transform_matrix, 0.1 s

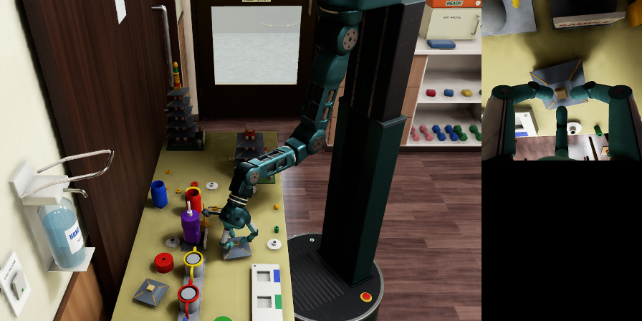R 479 89 758, 0 0 -100, -90 -45 0, 30, tips 0 -23 136, 21 12 136, -21 12 136. Base. Camera 951 1019 1808, -39 -72 -57, -88 48 -1
matrix: 0.445 -0.895 -0.002 0.479 -0.895 -0.445 0.001 0.089 -0.002 0.002 -1.000 0.758; gripper: 0.030; thumb: 0.000 -0.023 0.136; index: 0.021 0.012 0.136; middle: -0.021 0.012 0.136
base: 0.000 0.000 0.000

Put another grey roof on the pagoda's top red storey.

matrix: 0.445 -0.895 0.001 0.479 -0.895 -0.445 0.001 0.089 -0.001 -0.001 -1.000 0.746; gripper: 0.022; thumb: 0.000 -0.019 0.136; index: 0.017 0.010 0.136; middle: -0.017 0.010 0.136
